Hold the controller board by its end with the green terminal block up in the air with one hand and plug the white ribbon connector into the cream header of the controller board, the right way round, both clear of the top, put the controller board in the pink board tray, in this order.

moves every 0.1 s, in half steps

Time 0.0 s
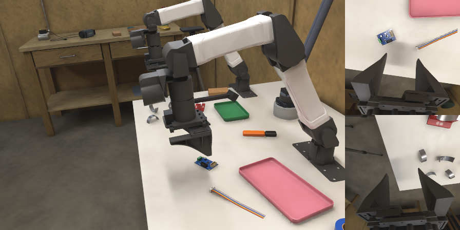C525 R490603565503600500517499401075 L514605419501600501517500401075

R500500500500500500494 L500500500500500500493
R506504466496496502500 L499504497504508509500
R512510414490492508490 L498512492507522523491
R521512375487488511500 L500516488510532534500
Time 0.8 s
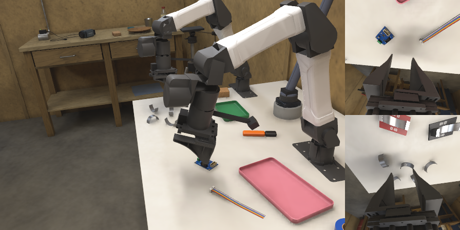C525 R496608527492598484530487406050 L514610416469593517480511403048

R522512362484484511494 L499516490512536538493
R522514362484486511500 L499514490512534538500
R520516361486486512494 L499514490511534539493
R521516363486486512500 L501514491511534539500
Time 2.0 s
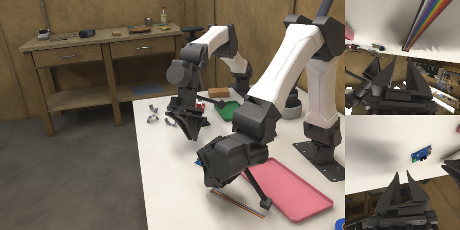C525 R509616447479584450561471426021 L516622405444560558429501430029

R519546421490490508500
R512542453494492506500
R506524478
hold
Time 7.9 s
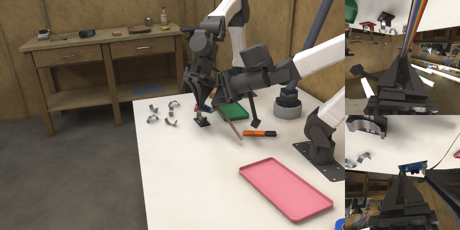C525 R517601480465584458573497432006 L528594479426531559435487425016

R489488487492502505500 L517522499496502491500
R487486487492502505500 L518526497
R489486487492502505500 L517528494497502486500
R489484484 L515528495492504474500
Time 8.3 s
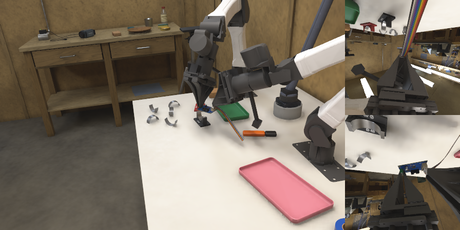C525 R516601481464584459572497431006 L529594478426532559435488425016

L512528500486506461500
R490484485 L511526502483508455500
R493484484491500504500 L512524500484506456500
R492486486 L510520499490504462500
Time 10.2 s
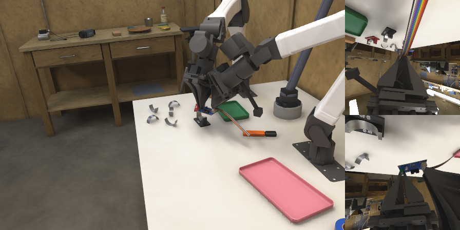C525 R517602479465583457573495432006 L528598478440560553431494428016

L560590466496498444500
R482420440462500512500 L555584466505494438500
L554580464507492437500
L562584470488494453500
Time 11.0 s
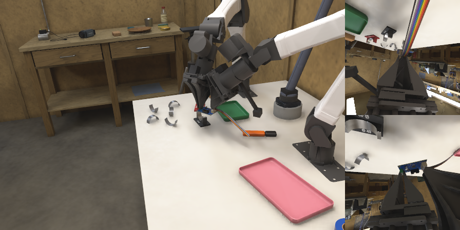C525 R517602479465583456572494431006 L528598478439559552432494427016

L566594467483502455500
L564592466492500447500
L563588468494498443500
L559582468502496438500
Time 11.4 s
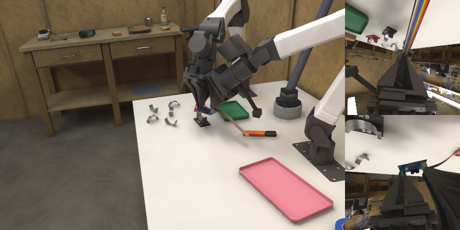C525 R517602479465583456572494430006 L527598478442560555431500428016

L556576468506494439500
L561580471490496454500
L570584476470500473500
L572588473460500481500
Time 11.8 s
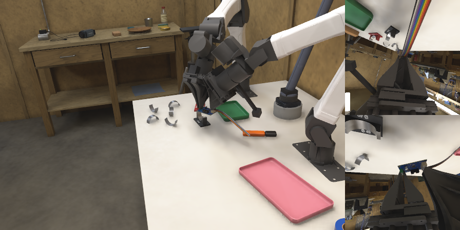C525 R517602479465583456571493430006 L527599478445560558431506428016

L572592473459502478500
L567590473475502464500
L563586468489500452500
L563586468490500450500
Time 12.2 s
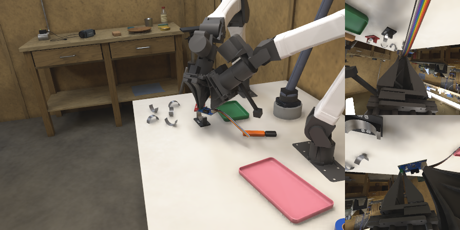C525 R517602479465583456572494431006 L527599478441560554432500427016

hold
L563584472
hold
R483424446467498513500 L563582472483500458500
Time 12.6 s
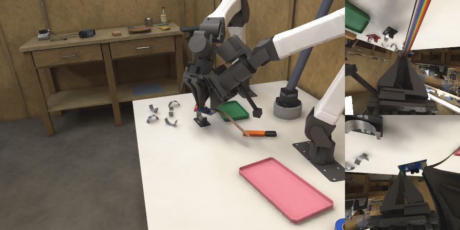C525 R517602479465583456572493430006 L527599477443560556432502427016

R487434455472498511500 L553568478486502464500
R491446464479496511500 L542552483490502473500
R493458477485496510500 L533538492493502480500
R495470488491496507500 L520522498497502489500
R501488503502496504500 L502498504504502500500
R507502516511494502500 L488478512509502512500
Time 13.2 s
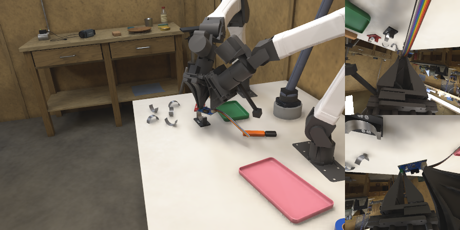C525 R517602480465583458572495430006 L527598478442559557431502428016

R505510519512494500500 L486472515510502515500
R509512517510496499500 L484468511
R509506508505496499500 L491480507505502508500
R505498503503498499500 L498490503503500502500
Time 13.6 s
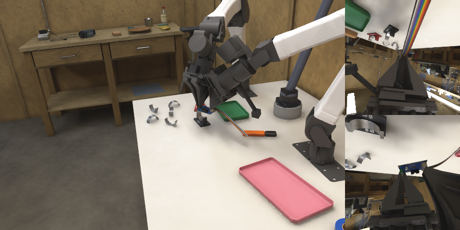C525 R516602480464584458572496431006 L526598478442557558431502428016

R506498501503496499500 L501492505502502501500
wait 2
R505498503502498501500
L501494503502500501514
hold
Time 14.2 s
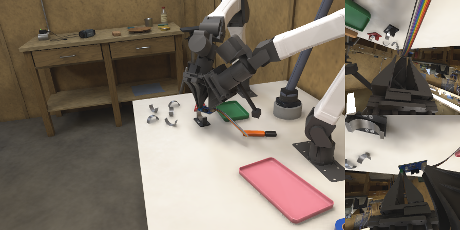C525 R516602480464584458572496431006 L527597479442557558431502428030

L499494502
hold
L503488499501502503505
L515464483
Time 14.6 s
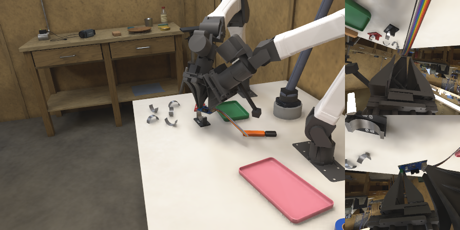C525 R516602480464584458572496431006 L527596478442557558430502428035

L524444460501500503500
L514450425500496500500
R510500492 L501474401498492496504
R523504453495498501500 L494490389497490493500
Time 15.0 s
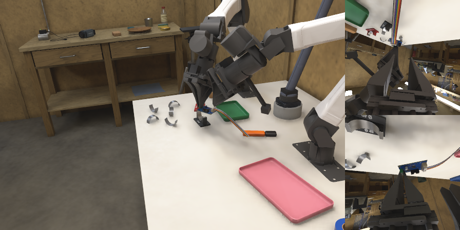C525 R517602479464584458572496431006 L529589462440558555433502425039

R538510413487500502500 L492490388497490493500
R543514393485502502500 L491488390497488493500
R541516392486504501500 L489488389496488495505
R541514392486504501500 L490488387497488493500
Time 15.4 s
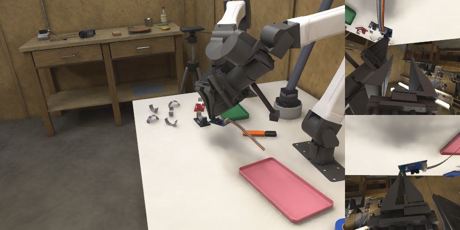C525 R526605459463579451571490431006 L527587439438562548439502421044

R545510394483504501500 L489488386497488493500
R549510394483504501500 L490488387499488495500
R550512392485504502500 L491488385499488495504
R550514392485504502500 L492488388497488493500
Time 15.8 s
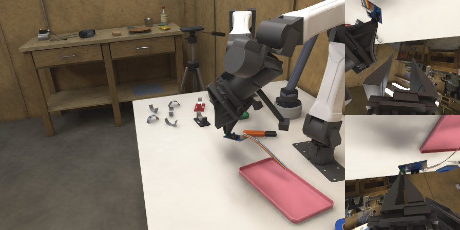C525 R535607438461573444570484430006 L525585416437566542446502416048

R549520401487502502500 L490490392497490493500
R542532413491502499500 L490492387497490493500
R534546427496502500500 L492494393497490493500
R528558445497502501500 L496498432500492496500
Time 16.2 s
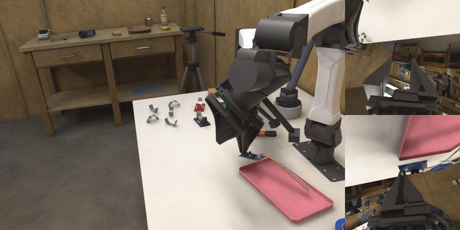C525 R543613422460569440569479431006 L522584395437569535452501412048

R524558460 L501500475501496498503
R515538479 L503500495
hold
hold
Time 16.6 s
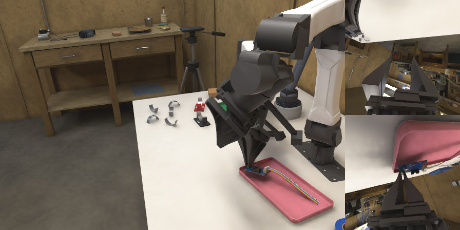C525 R545619418460569440569479431006 L523584393437570535453501412051

R501500498
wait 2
R507508497
R513514494
R511512493
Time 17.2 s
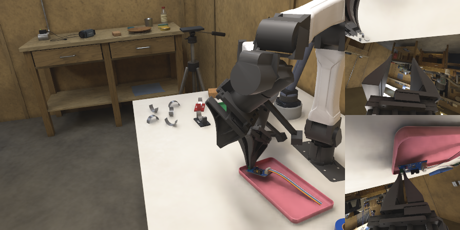C525 R546620417460569440569479431006 L523584394437570535453501412051

R506508494
R502508497
R502508497
hold
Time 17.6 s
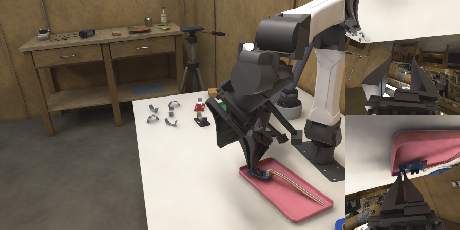C525 R547621417460569440569479431006 L523584394437570535453501412051

hold
hold
R501506498497502501511
hold
hold
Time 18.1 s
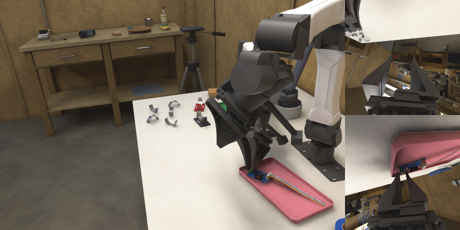C525 R546621417459568439569478431017 L523584394437570535453501412051

hold
R503498502
R508486510500500500500
R512470519500500500506
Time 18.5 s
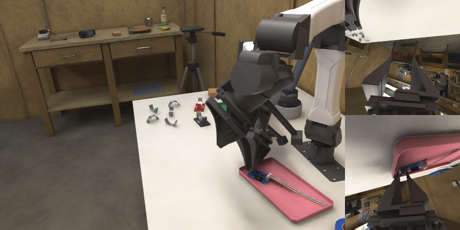C525 R547622418460569440569479431017 L523584394437570535453501412051

R505448526500500500500
R492432530500500500508
R481418528
R468410530497500501509
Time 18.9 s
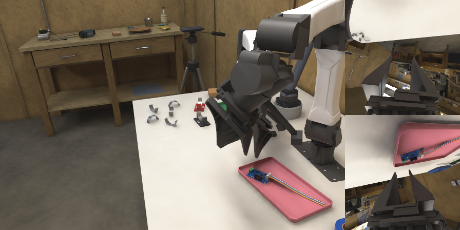C525 R546611423460569440569480431031 L523584394437570535453501412051

R459410534
R459418534
R475444522498500499500
R491470511
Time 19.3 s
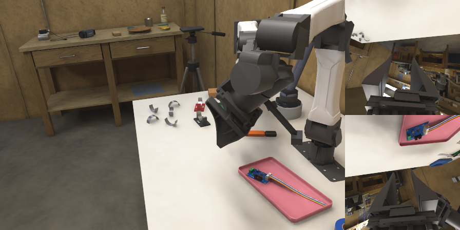C525 R539598428460569440569479430040 L523584394437570535453501412051

hold
hold
hold
hold
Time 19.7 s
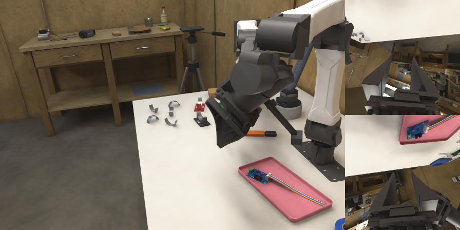C525 R539597429460569440568479430040 L523584394437570535453501412051

hold
hold
hold
hold
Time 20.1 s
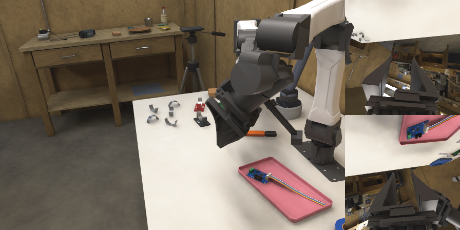C525 R539597429460569440568479430040 L523584394437570535453501412051

done
